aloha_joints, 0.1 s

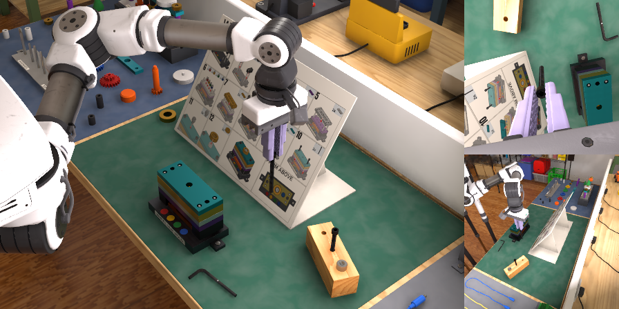R joints -51 107 76 109 70 97 29, 683 -54 1098, 0 -1 -100, -100 1 0, 12. Torso joints 673. Base. Camera 55 -748 1861, 47 61 -64, 79 -61 0
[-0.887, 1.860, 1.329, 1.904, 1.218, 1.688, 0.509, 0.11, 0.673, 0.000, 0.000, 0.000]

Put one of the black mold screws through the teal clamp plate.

[-1.037, 1.838, 1.269, 1.987, 1.198, 1.727, 0.558, 0.00, 0.673, 0.000, 0.000, 0.000]
